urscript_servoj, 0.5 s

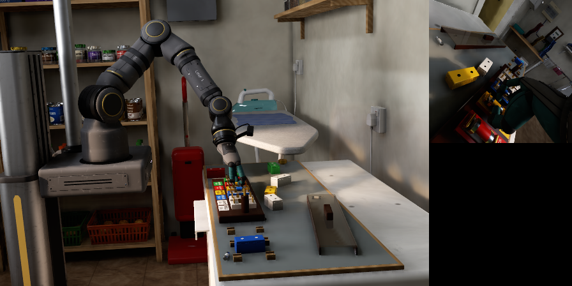R joints -43 44 -58 123 -1 23 87, 415 -160 45, 6 1 -100, 2 -100 -1, 5, tips 17 26 89, 22 47 91, 6 38 52. Torso joints 589. Base. Camera 304 -1425 399, 5 98 -18, 100 -6 -4
servoj([-0.7441, 0.7626, -1.0074, 2.1465, -0.0140, 0.4002, 1.5138])
rq_move(241)
set_thumb([0.017, 0.026, 0.089])
set_index([0.022, 0.047, 0.091])
set_middle([0.006, 0.038, 0.052])
set_torso([0.589])
set_base([0.000, 0.000, 0.0000])

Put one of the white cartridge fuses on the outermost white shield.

servoj([-0.3882, 0.7327, -0.9766, 2.0150, -0.0254, 0.4144, 1.3236])
rq_move(234)
set_thumb([0.015, 0.026, 0.090])
set_index([0.016, 0.053, 0.092])
set_middle([0.006, 0.036, 0.061])
set_base([0.000, 0.000, 0.0001])
